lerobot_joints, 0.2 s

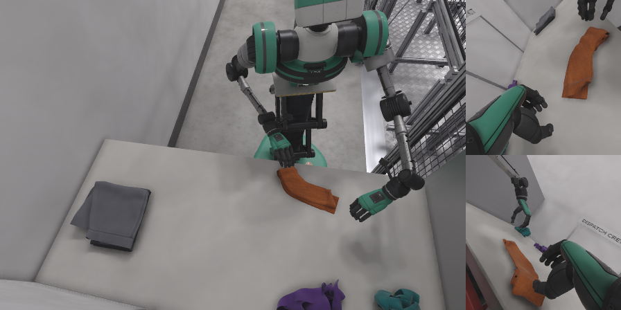R joints -35 20 -11 135 -4 -15 13, 378 -123 917, 63 20 -75, 71 25 66, 39, tips 15 20 125, 21 73 125, 4 73 125, -13 74 121, -28 76 109. L joints 56 19 -34 58 71 -74 -64, 617 114 930, 12 -3 -99, -23 97 -6, 34, tips 15 -22 124, 21 -71 125, 4 -71 125, -13 -72 122, -28 -74 109. Torso joints 321. Base. Camera 908 -317 1950, -49 -4 -87, 5 100 -8
{"right_j1.pos": -34.8, "right_j2.pos": 20.5, "right_j3.pos": -10.7, "right_j4.pos": 134.5, "right_j5.pos": -4.1, "right_j6.pos": -15.3, "right_j7.pos": 12.6, "right_grip.pos": 40, "right_thumb_x.pos": 15.1, "right_thumb_y.pos": 19.9, "right_thumb_z.pos": 124.5, "right_index_x.pos": 21.1, "right_index_y.pos": 73.4, "right_index_z.pos": 125.4, "right_middle_x.pos": 4.2, "right_middle_y.pos": 73.5, "right_middle_z.pos": 125.4, "right_ring_x.pos": -12.7, "right_ring_y.pos": 73.7, "right_ring_z.pos": 121.4, "right_little_x.pos": -27.6, "right_little_y.pos": 75.7, "right_little_z.pos": 109.0, "left_j1.pos": 55.8, "left_j2.pos": 18.8, "left_j3.pos": -34.3, "left_j4.pos": 57.5, "left_j5.pos": 70.7, "left_j6.pos": -73.9, "left_j7.pos": -64.4, "left_grip.pos": 36, "left_thumb_x.pos": 15.0, "left_thumb_y.pos": -22.3, "left_thumb_z.pos": 124.3, "left_index_x.pos": 21.1, "left_index_y.pos": -71.3, "left_index_z.pos": 125.5, "left_middle_x.pos": 3.9, "left_middle_y.pos": -71.4, "left_middle_z.pos": 125.1, "left_ring_x.pos": -12.6, "left_ring_y.pos": -71.8, "left_ring_z.pos": 122.0, "left_little_x.pos": -28.0, "left_little_y.pos": -73.8, "left_little_z.pos": 109.3, "t1.pos": 320.9, "forward.pos": 0.0, "left.pos": 0.0, "turn_left.pos": 0.0}

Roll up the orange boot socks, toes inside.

{"right_j1.pos": -25.9, "right_j2.pos": 26.2, "right_j3.pos": -13.4, "right_j4.pos": 135.4, "right_j5.pos": 1.3, "right_j6.pos": -29.7, "right_j7.pos": 13.3, "right_grip.pos": 40, "right_thumb_x.pos": 15.0, "right_thumb_y.pos": 19.8, "right_thumb_z.pos": 124.5, "right_index_x.pos": 20.8, "right_index_y.pos": 73.9, "right_index_z.pos": 125.3, "right_middle_x.pos": 4.1, "right_middle_y.pos": 74.3, "right_middle_z.pos": 125.0, "right_ring_x.pos": -13.3, "right_ring_y.pos": 72.8, "right_ring_z.pos": 122.1, "right_little_x.pos": -27.5, "right_little_y.pos": 75.7, "right_little_z.pos": 108.9, "left_j1.pos": 55.8, "left_j2.pos": 18.8, "left_j3.pos": -34.3, "left_j4.pos": 57.6, "left_j5.pos": 70.7, "left_j6.pos": -73.9, "left_j7.pos": -64.4, "left_grip.pos": 35, "left_thumb_x.pos": 14.9, "left_thumb_y.pos": -22.4, "left_thumb_z.pos": 124.3, "left_index_x.pos": 21.4, "left_index_y.pos": -71.8, "left_index_z.pos": 125.0, "left_middle_x.pos": 3.9, "left_middle_y.pos": -72.4, "left_middle_z.pos": 124.7, "left_ring_x.pos": -12.6, "left_ring_y.pos": -71.9, "left_ring_z.pos": 122.0, "left_little_x.pos": -27.9, "left_little_y.pos": -73.8, "left_little_z.pos": 109.2, "t1.pos": 320.9, "forward.pos": -0.3, "left.pos": -0.1, "turn_left.pos": 0.0}
